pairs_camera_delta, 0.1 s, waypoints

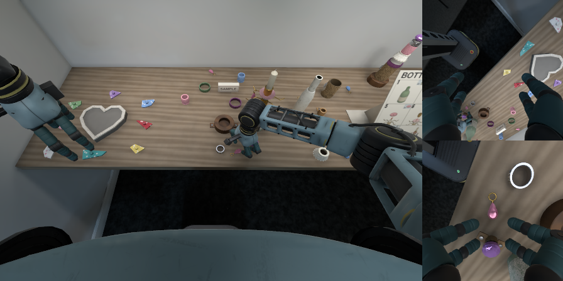R 129 25 733, 3 48 88, -49 -76 43, 39, tips 18 -26 111, 19 29 114, -19 27 112, -19 -27 112. L -320 -14 410, 0 50 87, -67 -64 37, 96, tips 18 56 131, 19 -56 131, -19 -56 131, -19 56 131. Base. Head 0 60. Camera 680, 0 -50 -87

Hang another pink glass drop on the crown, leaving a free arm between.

R: position x=+1 y=+2 z=+3 rotation rx=+0.2 ry=+0.1 rz=+0.0 grip=-6 thumb thumb_x=+0 thumb_y=+2 thumb_z=-2 index index_x=+0 index_y=-5 index_z=-5 middle middle_x=+0 middle_y=-3 middle_z=-2 ring ring_x=+0 ring_y=+3 ring_z=-3 | L: position x=+0 y=+0 z=+0 rotation rx=+0.1 ry=-0.3 rz=-0.1 thumb thumb_x=+0 thumb_y=+1 thumb_z=+0 index index_x=+0 index_y=-2 index_z=+0 middle middle_x=+0 middle_y=+0 middle_z=+0 ring ring_x=+0 ring_y=+1 ring_z=+0 | base forward=-1 left=+0 turn_left=+0.0 | head pan=+0.0 tilt=-0.1
